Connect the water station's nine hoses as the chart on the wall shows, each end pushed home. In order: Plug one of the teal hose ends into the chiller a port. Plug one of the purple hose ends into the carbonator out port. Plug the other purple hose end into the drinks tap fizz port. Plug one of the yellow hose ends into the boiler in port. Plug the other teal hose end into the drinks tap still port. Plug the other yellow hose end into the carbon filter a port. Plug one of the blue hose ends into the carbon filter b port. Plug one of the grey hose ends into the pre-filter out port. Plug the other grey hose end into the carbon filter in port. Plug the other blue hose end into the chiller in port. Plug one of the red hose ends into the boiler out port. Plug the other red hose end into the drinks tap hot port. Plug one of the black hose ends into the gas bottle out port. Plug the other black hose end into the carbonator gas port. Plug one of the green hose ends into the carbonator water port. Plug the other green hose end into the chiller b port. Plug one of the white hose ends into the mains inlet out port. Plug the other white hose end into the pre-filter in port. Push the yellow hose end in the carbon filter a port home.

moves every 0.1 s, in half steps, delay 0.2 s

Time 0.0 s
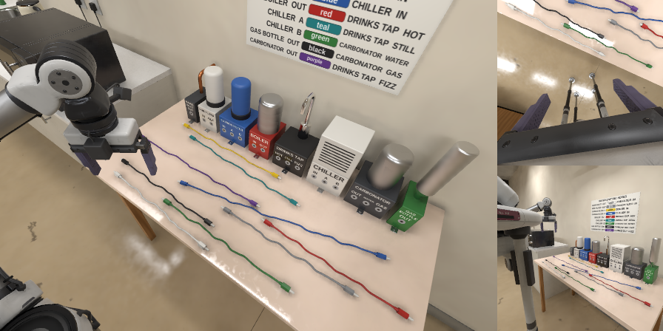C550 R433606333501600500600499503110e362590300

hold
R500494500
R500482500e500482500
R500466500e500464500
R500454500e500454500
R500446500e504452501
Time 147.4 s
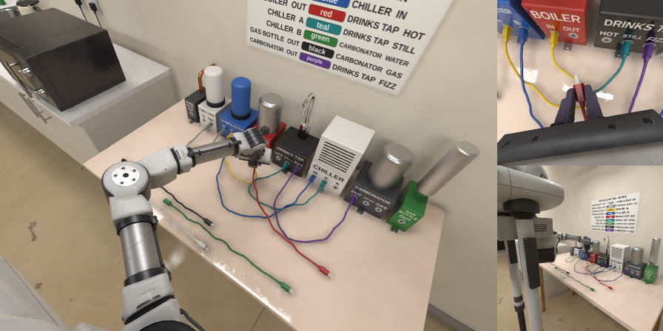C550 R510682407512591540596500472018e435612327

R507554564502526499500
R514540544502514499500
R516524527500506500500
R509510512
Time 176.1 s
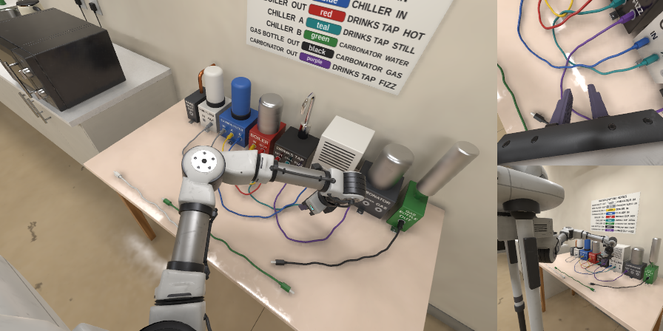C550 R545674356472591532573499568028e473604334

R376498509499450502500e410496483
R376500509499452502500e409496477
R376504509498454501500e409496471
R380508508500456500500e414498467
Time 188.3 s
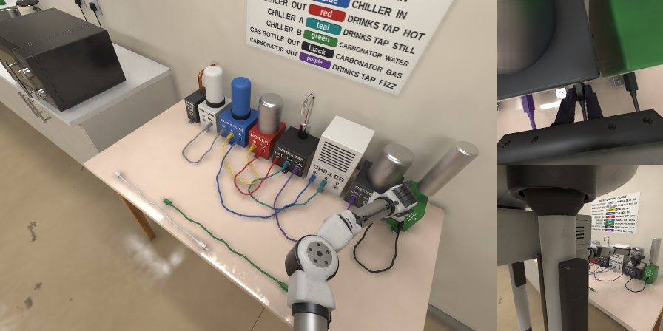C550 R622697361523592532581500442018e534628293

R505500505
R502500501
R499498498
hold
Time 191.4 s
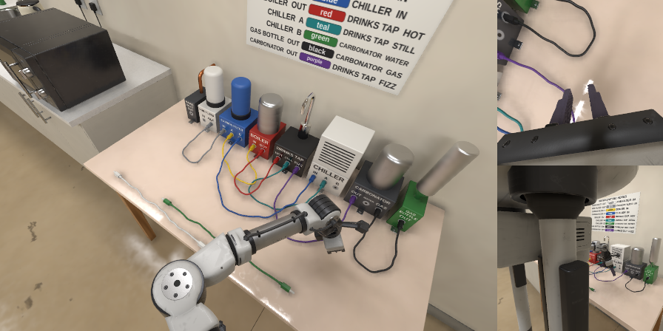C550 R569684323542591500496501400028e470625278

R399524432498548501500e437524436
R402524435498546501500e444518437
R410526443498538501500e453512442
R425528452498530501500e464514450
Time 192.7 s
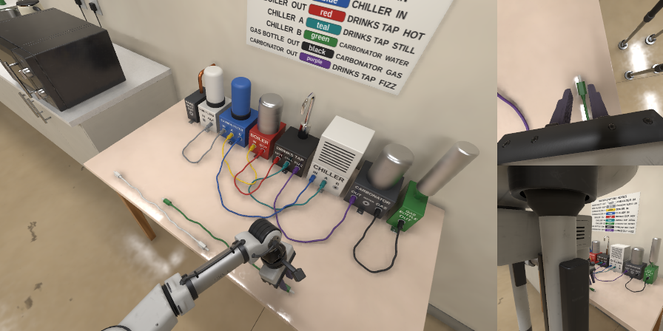C550 R532694298535591477443500418028e445632252

R503548497498502501500
R502548499500502500500
R500536500
R498524501500500500500
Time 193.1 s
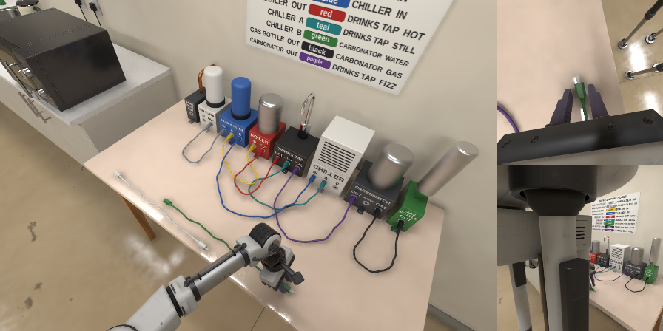C550 R533702298534591475442500419028e446636252

R500512500
hold
hold
hold
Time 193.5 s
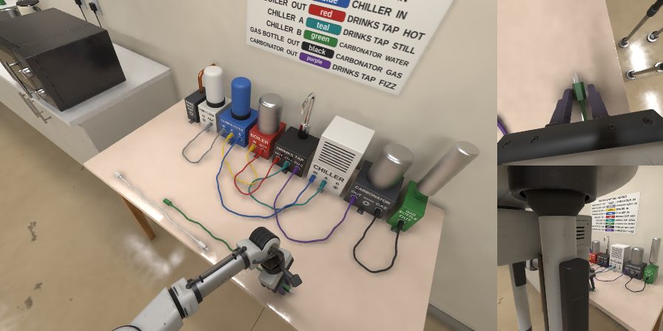C550 R533706298534591475442500419028e447640252

R500500500500500500472
hold
hold
hold
hold
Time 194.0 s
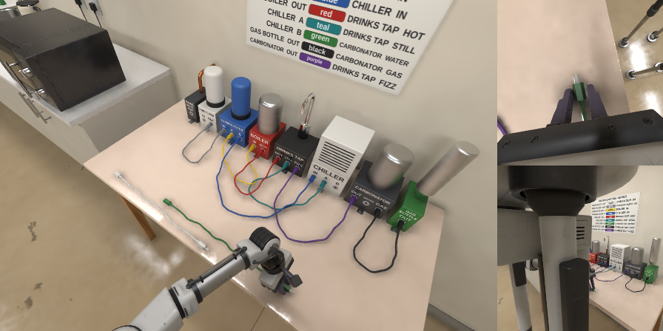C550 R533706298534591475442500419019e447640252

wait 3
R501480502e499484502
R505460503500498500500e497474503
R515438510500492500500e501466510
R527424522500484500500e507464519
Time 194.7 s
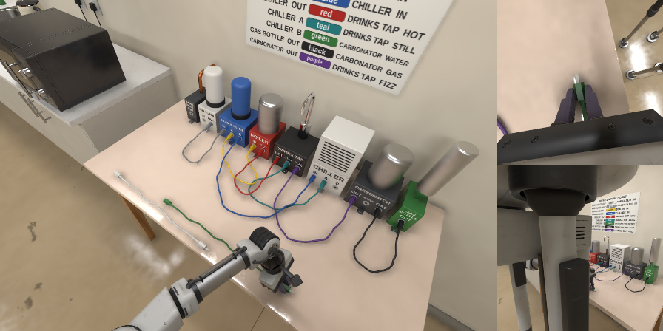C550 R533705298534591475442500419018e446639252

R547414535500474500500e517460531
R565414549499462498500e528460542
R581428563499452498500e536460550
R590446571499446498500e547462558
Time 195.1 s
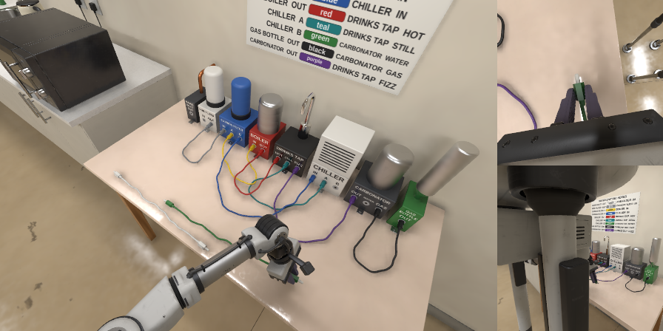C550 R539689302537591480452500412018e448631257

R595464576499442498500e555468560
R595476576501440498500e564470559
R593488576502440499500e567470556
R593498576502440499500e578474558
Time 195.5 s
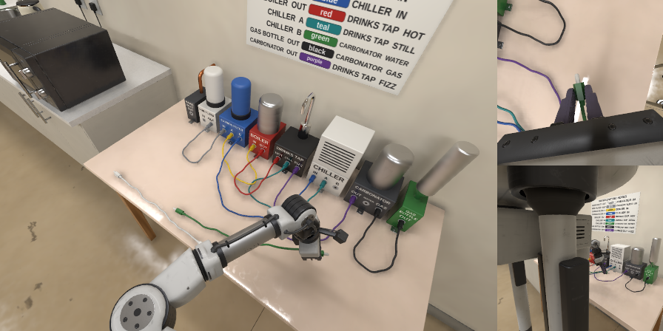C550 R557677317542591494489499401018e458623269

R594508578501440498500e585478556
R592514579501440498500e595478553
R589524577500440500500
R589534575500440500500
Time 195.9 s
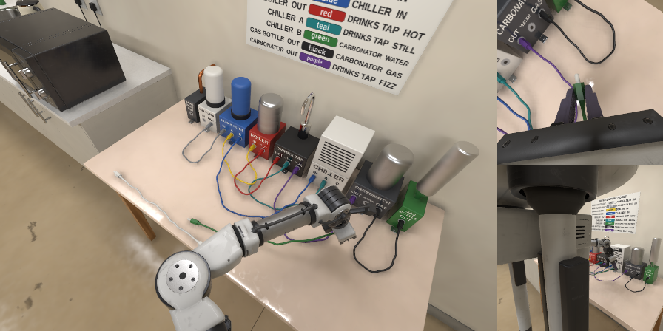C550 R577676333540591513532499405018e475617281

R582552573502446499500
R572564568502452499500e607528529
R559564557502464499500e592528519
R544556546502478499500e576530513
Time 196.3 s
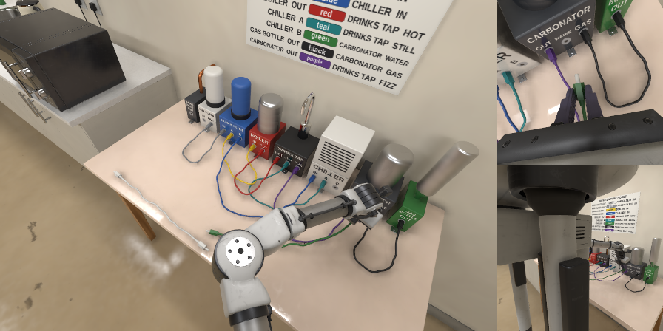C550 R596684349531591528568499427018e498617291

R528540536502488501500
R517524524
R508512512
R502504506500500500500
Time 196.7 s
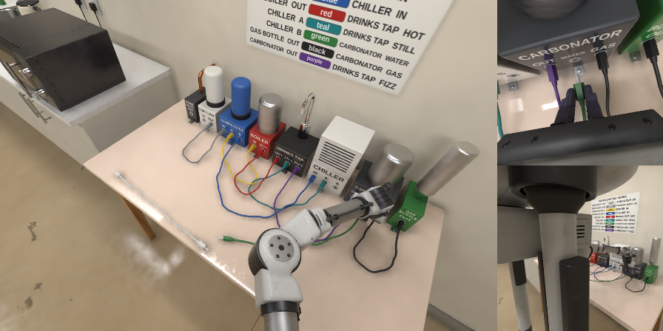C550 R606695359525591534581500441018e515623294

hold
hold
hold
hold
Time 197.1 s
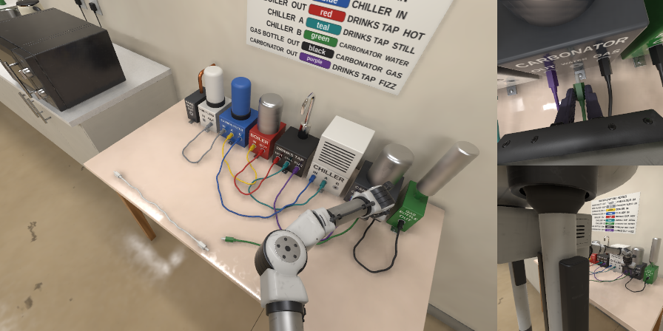C550 R607696361525591535581500442018e518624294

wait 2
R505502503500498500500
R508502506
R510502508500498500500
R508502508500498500500
R506502509
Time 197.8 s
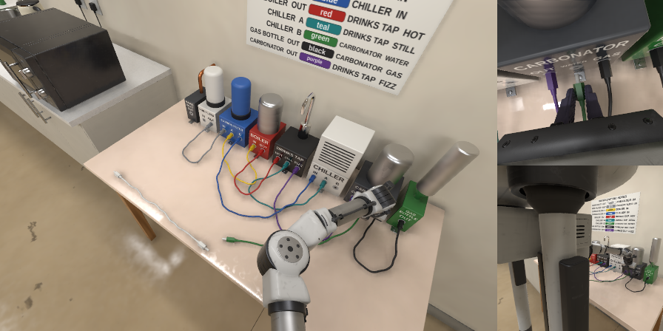C550 R608697362524591535582500442018e519625294

R506500509
R508498508
R506498509
R506500509
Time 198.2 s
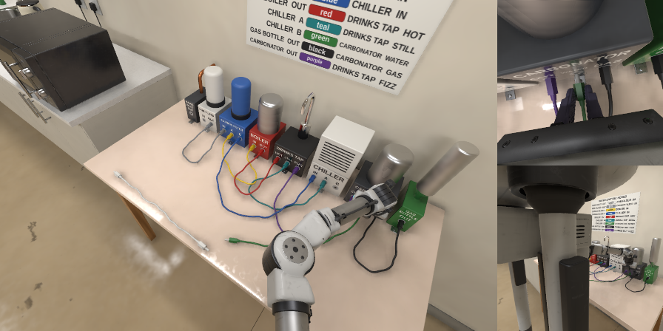C550 R610697364524591535582500443018e522626294

R507500511
R509498512
R510498514
R509498512
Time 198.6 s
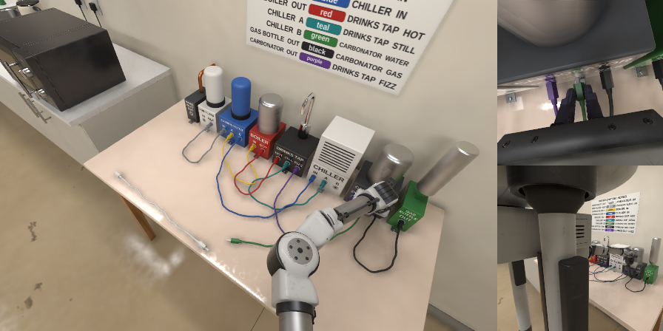C550 R611697365524591534582500443018e524627294

R510498514
R513498517
R513500519
hold
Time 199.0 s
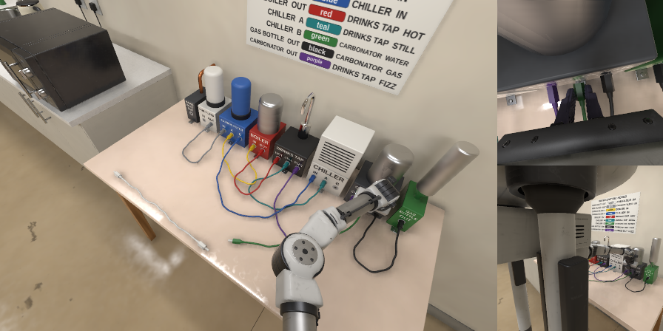C550 R612697366523592533582500443018e527627294

hold
R506500509
R503500503
R501500502
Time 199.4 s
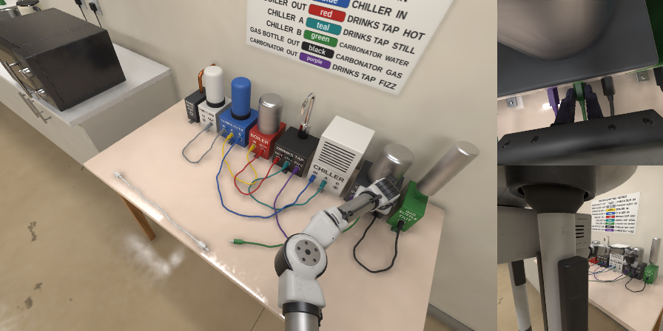C550 R612697367523592533582500443018e529628294

R499498498
R499498498
hold
R499498498
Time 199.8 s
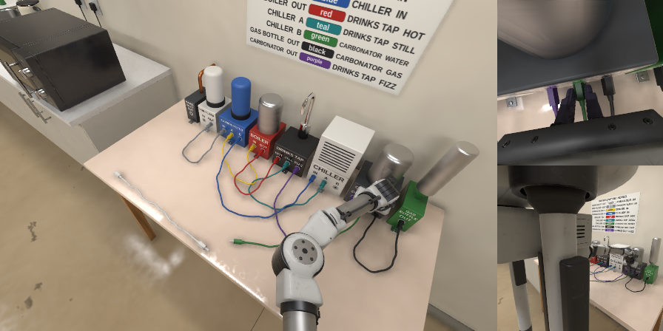C550 R612697367524591535582500443018e527627294

hold
R499498498500500500510
hold
R500500500
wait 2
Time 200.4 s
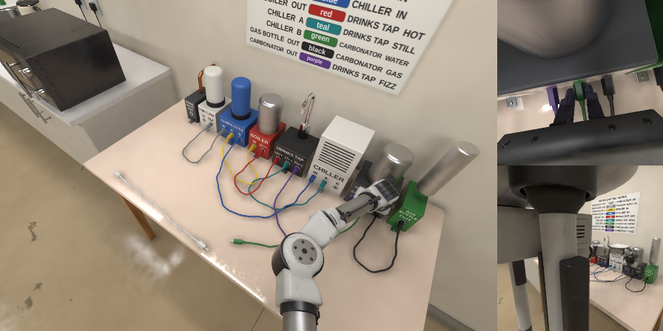C550 R612697367524591535582500443027e527627294

hold
R500500500
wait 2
R497482497e492480500
R489462490500496500500
R463446485500482500500
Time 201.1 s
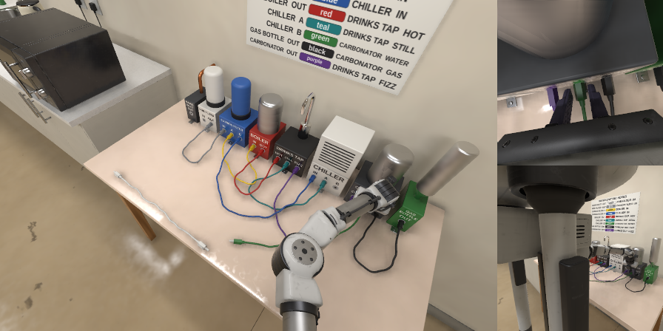C550 R612697367524591535582500443028e527628294

R437444480500468500500
R413458478499454498500
R398474476498446499500e427456491
R392486475498442501500e432460487
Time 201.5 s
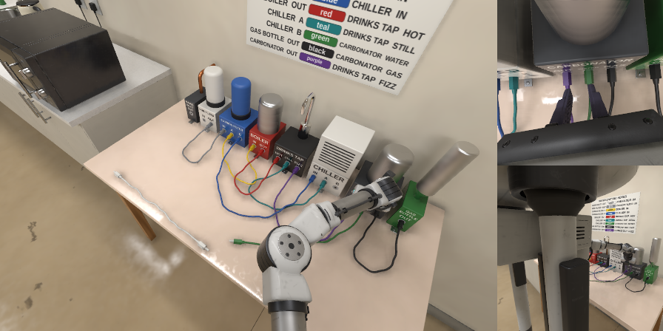C550 R603686363518590539591500458028e518619294

R390492476498440501500e438468486
R389498474498440501500e444472484
R389502474498440501500e446480484
R389504474498440501500e447480481
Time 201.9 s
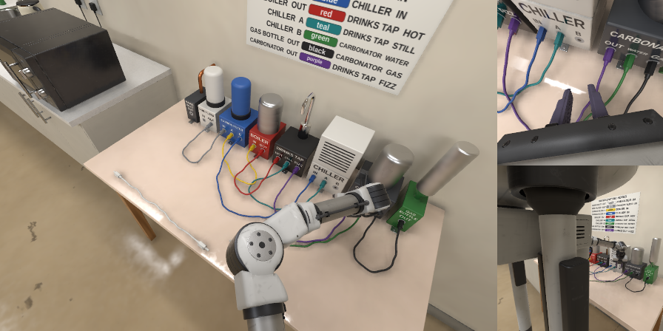C550 R580683358501590543600500499028e503611291

R389506472498440501500
R388506470498440501500
R388508470498440501500e451490478
R386510471498438501500
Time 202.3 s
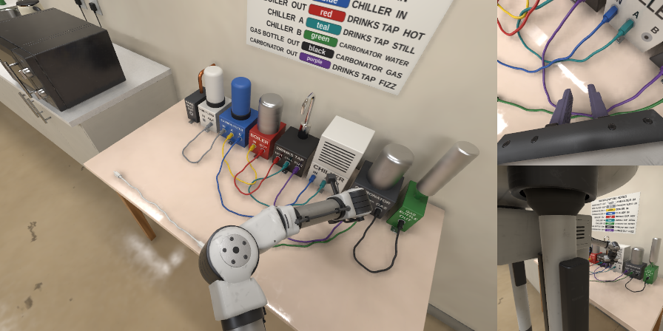C550 R556683352482590539591500542028e492607287

R386512469498438501500
R385514467498440501500e447500473
R383514467500442500500e449498470
R383518465500442500500e446504467
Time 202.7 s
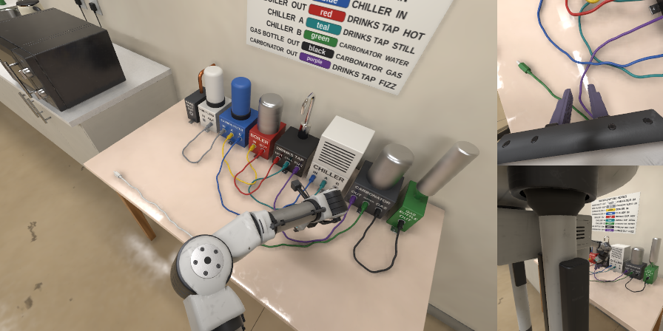C550 R532685345468591527564500577028e481606283

R383522465500442500500e447510467
R392524469498450501500e451506465
R406526474498460501500
R433524481500474500500
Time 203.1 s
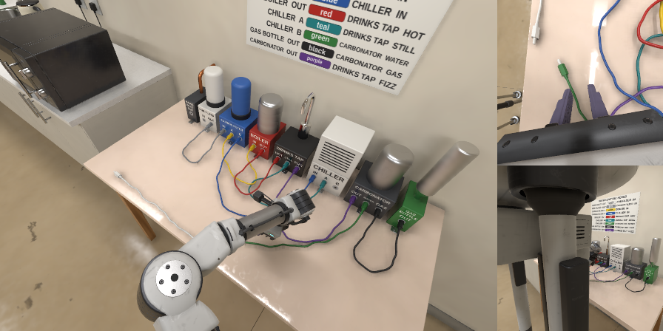C550 R507689338459591512526499597028e469606275

R455520487500486500500
R478510494
hold
R500500500500500500500
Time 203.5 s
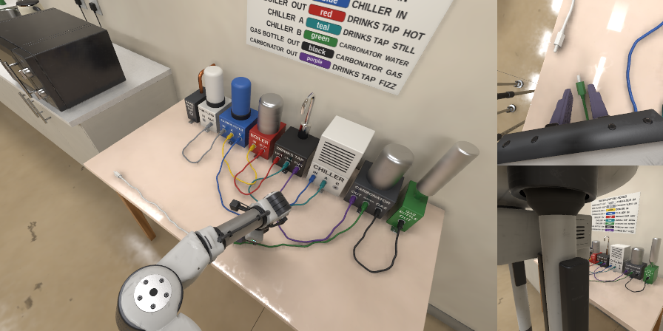C550 R494694334458591504509500600028e462609270

hold
R500504500
R500520500
R501536502500502500500
R501548502e507524511
R501548502e506520509
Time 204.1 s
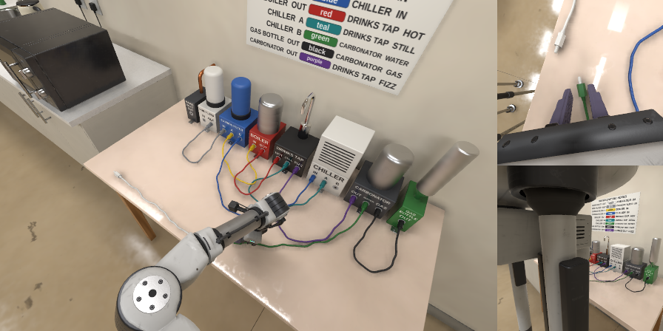C550 R494695334458591504509500600028e461610270

R500538500
R498526501
hold
R500504500
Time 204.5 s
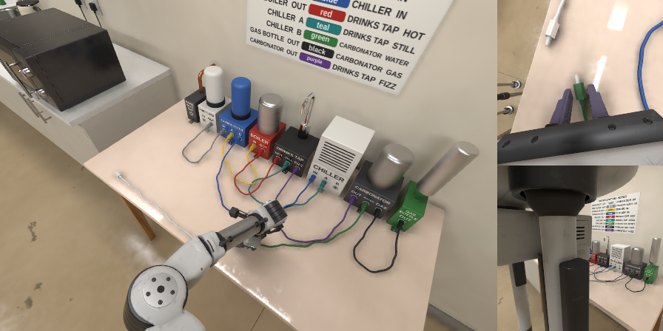C550 R494705334458591504510500599028e462615272

hold
hold
R500500500500500500472
hold
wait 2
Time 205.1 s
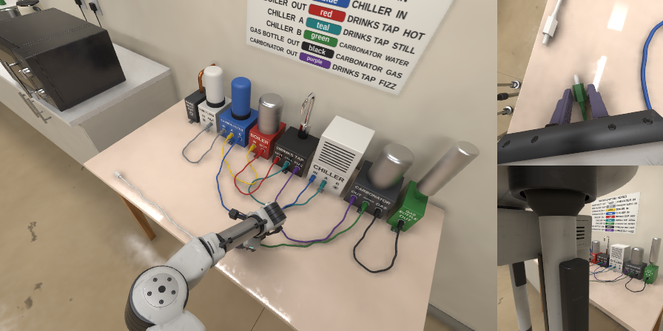C550 R494707334458591504510500599028e462616272

hold
hold
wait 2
R502482501500502500500
R507462502500504500500
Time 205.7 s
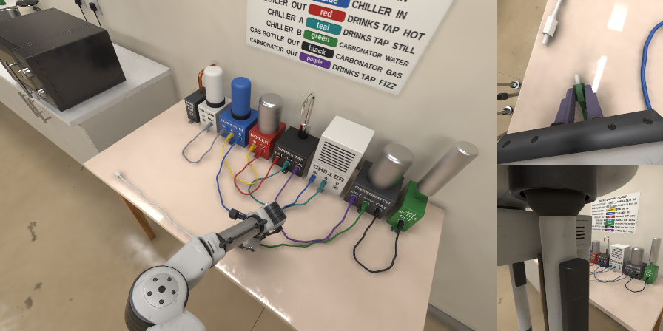C550 R494707335458591504510500599018e462616272

R514440507500510500500
R525424514500518500500e508452498
R546416525500534500500
R567418534500548500500
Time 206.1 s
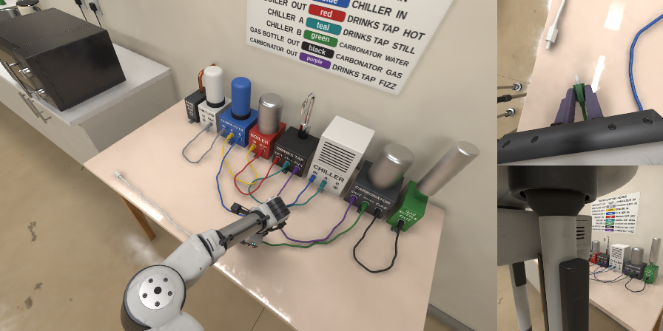C550 R496697336458591507516500599018e462612271

R574432538501554502500
R579450541501556502500e531472516
R579466541500558500500e529482517
R581476540500558500500e527492517
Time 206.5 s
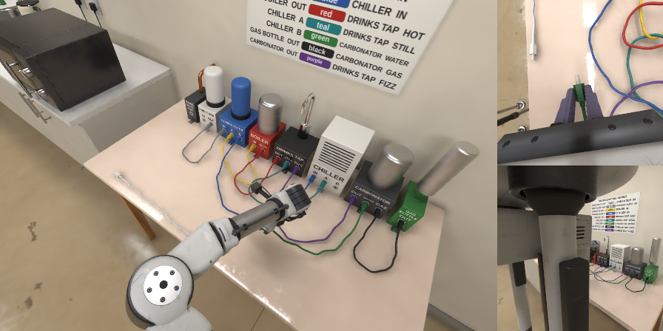C550 R510681343463591521549500587018e466603273

R581484538500558500500e526506520
R579490539500558500500e524508518
R581496538502558499500e524510518
R581498538502558499500e526514520
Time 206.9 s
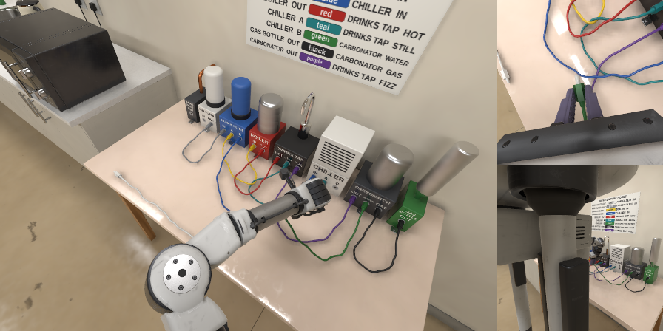C550 R527677352475591534581501559018e473601277

R583504538502558499500e529520521
R582508536500558500500e529524521
R582512536500558500500e530526521
R582516536502558499500e535532524
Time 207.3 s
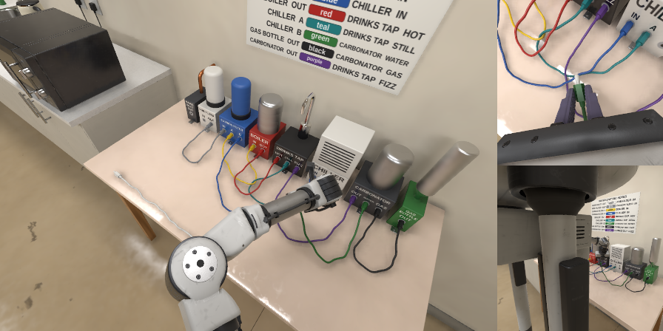C550 R545677360491591541598500520018e479604281

R582524536502558499500e540538524
R582530536502558499500e544546525
R583544538502556499500e555552527
R579556539500552500500e565558526
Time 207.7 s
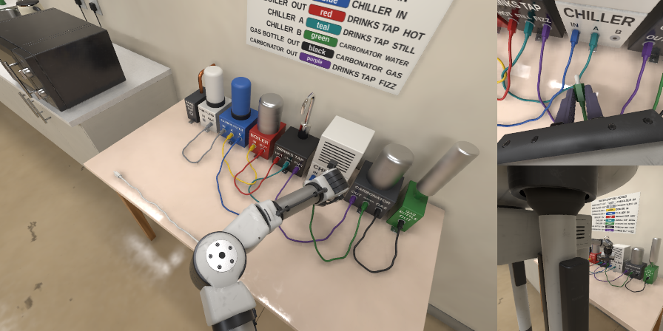C550 R562681368510591541597500476018e487611286

R568558536500540500500e563556520
R552552532502526499500e555548512
R534536526502514499500e546536510
R520518521e532518504
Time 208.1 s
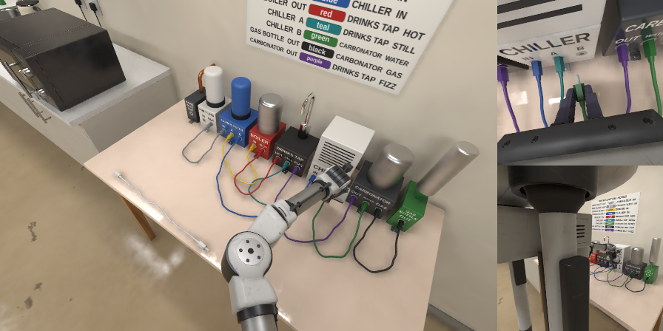C550 R578693375523591535584500445018e500622292

R509508512e519504503
R503500503500500500500e504500499
Re498502499
hold
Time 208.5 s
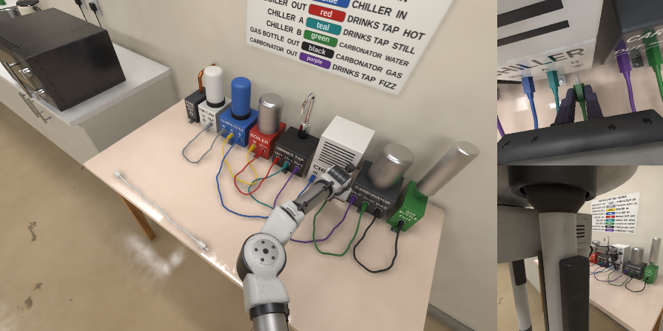C550 R582697379524591534581500442018e508627293

hold
hold
hold
hold
hold
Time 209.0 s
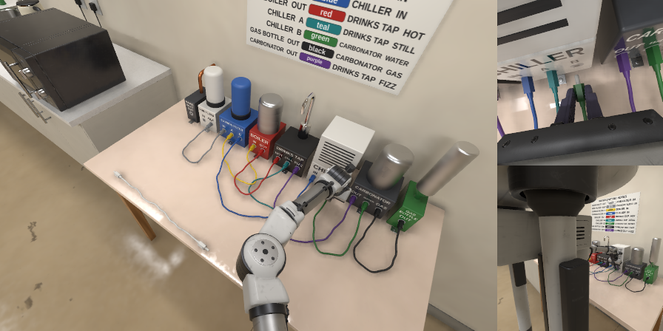C550 R582697379524591534581500442018e508627293

R502502501
R507502504
R509502504
R510502506
R508502506
R508502508
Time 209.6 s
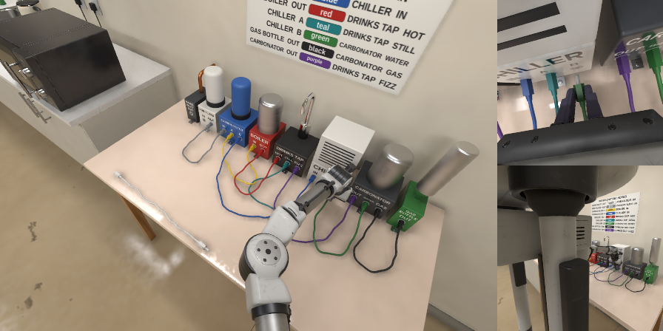C550 R583697379524591534581500442018e509628293

R508500508
R507500511
R506500509
R506500509
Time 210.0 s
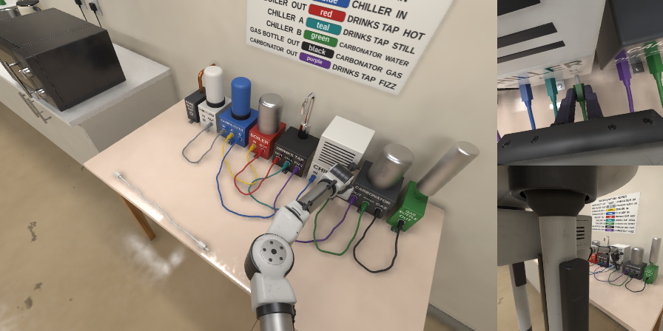C550 R585697381524591534581500442018e512629293

R507498511
R509500512
R510500514
R509500512
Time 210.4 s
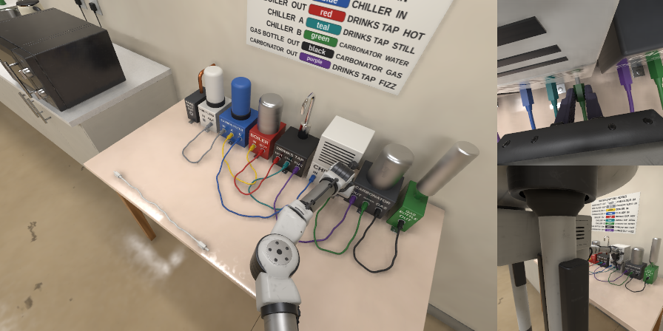C550 R586697382524591534581500442018e515629294

R510500514
R513500517
R513500519
hold
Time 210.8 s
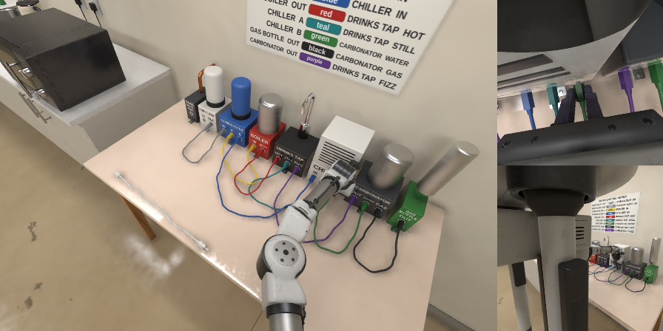C550 R587697384524592533581500442018e519630294

hold
R506500509
R503500505
R502500501
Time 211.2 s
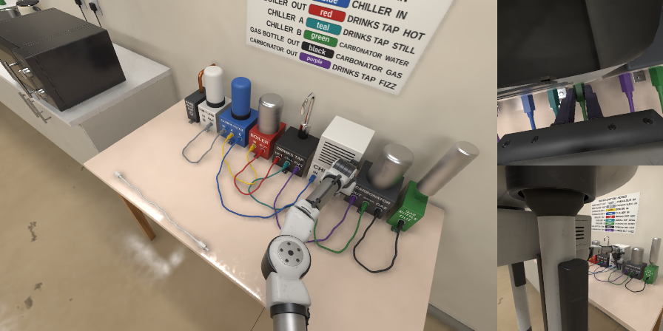C550 R587697385523592532581500442018e521630294

R500500500
R499500498
hold
R499500498
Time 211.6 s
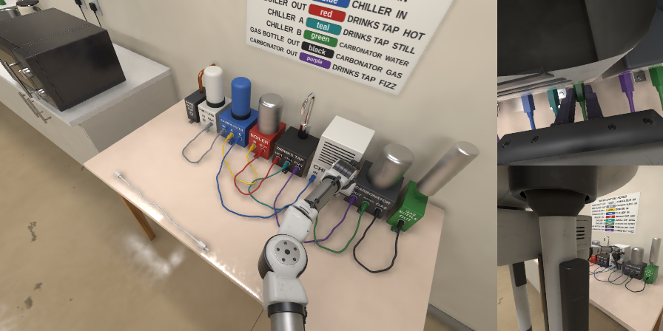C550 R587697385524591534581500442018e519630294

hold
hold
R500500500500500500510
hold
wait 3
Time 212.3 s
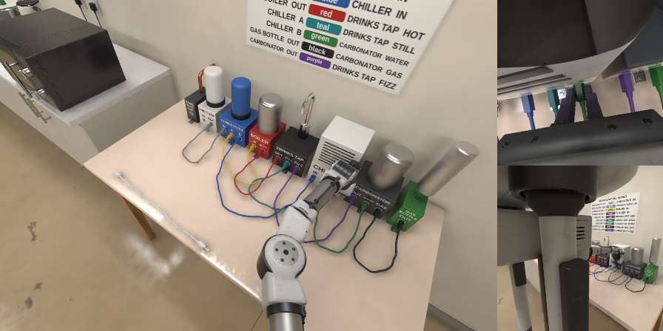C550 R587697385524591534581500442018e519630294

hold
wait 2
R497480497
R491460488500496500500e473466499
R473444468500484500500
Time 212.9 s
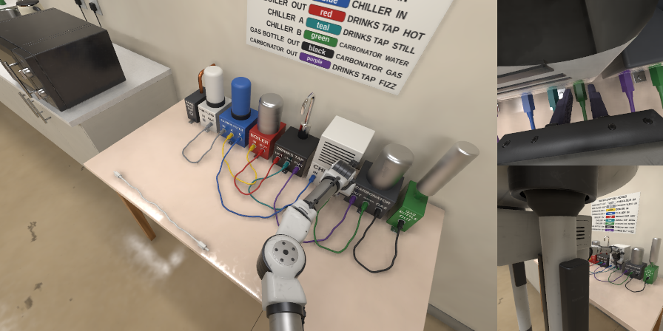C550 R587697385524591534581500442028e518630294

R454440446500472500500
R438450424498460499500
R426462408498450499500e403432472
R419472400498444501500e412432466
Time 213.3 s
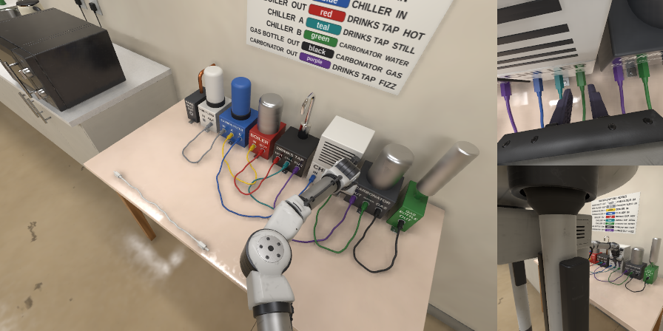C550 R582687378520590537587501451028e507621293

R417476398498442501500e426438464
R417480398498442501500e436448463
R417484398498442501500e442454462
R416486396498442499500e445456459
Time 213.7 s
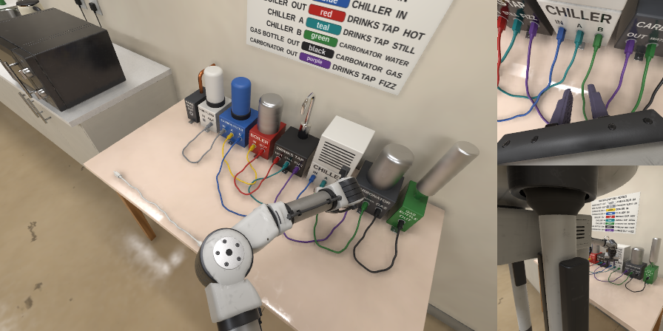C550 R566679358505590543599500488028e488607286

R416486396496442499500e449460458
R416488394496442501500e448478460
R416492394498444501500e442508462
R416498394498444501500e441508458
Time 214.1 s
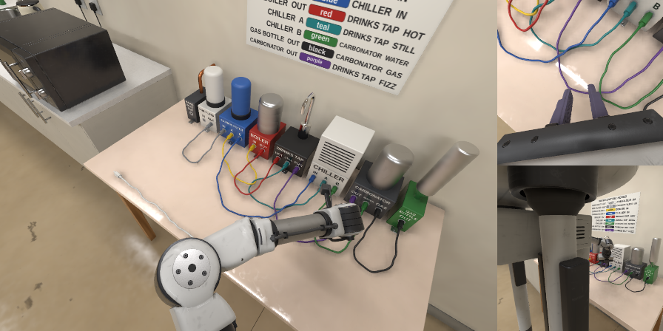C550 R548675336488590541595499530028e475598277

R418502396498446501500e448494454
R426508402498454501500e455490454
R435514414498464501500e459496457
R450518437498474501500e471502469
